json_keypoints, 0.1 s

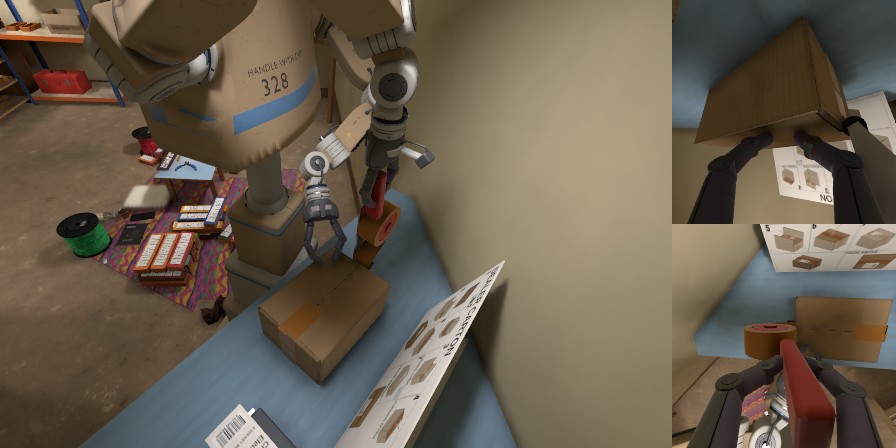R 357 -109 358, 4 11 -99, -32 -94 -12, 15, tips 0 -7 144, 0 25 146. L 267 -143 144, 46 -62 -63, 80 59 0, 23, tips 0 19 147, 0 -20 147. Base. Camera 435 -598 741, -23 68 -70, 92 38 7
{"right": {"points": [352.2, -122.5, 476.8, 362.7, -92.2, 359.9, 351.3, -125.3, 355.6], "thumb": [0.0, -6.6, 144.3], "index": [0.0, 25.2, 146.3]}, "left": {"points": [211.8, -68.4, 219.8, 284.2, -130.4, 143.8, 250.0, -155.7, 143.7], "thumb": [0.0, 19.2, 146.9], "index": [0.0, -20.0, 147.2]}, "base": [0.0, 0.0, 0.000]}

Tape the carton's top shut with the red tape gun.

{"right": {"points": [347.5, -135.4, 491.8, 357.5, -105.1, 375.7, 351.1, -123.7, 372.0], "thumb": [0.0, 18.7, 127.8], "index": [0.0, -10.7, 129.5]}, "left": {"points": [212.1, -69.8, 214.3, 282.5, -131.7, 136.6, 249.3, -155.8, 136.6], "thumb": [0.0, 19.1, 146.3], "index": [0.0, -18.0, 147.2]}, "base": [0.0, 0.1, 0.000]}
